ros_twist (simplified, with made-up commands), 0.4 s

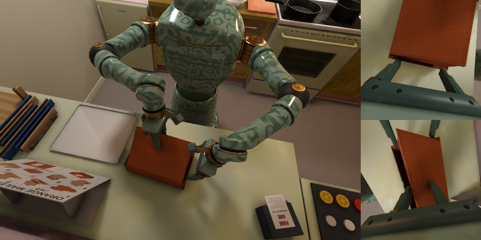R 646 -12 136, 21 16 -97, 98 -3 20, 48. L 671 123 79, -1 -43 -90, -100 1 0, 99. Base. Camera 929 124 711, -56 -13 -82, -28 96 4

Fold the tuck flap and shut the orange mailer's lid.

right_twist: {linear: {x: -0.025, y: -0.001, z: -0.054}, angular: {x: -0.03, y: -0.48, z: -0.02}}
right_gripper: {position: 0.048}
left_twist: {linear: {x: 0.000, y: 0.000, z: 0.000}, angular: {x: 0.00, y: 0.00, z: 0.00}}
left_gripper: {position: 0.099}
cmd_vel: {linear: {x: 0.000, y: 0.000}, angular: {z: 0.000}}
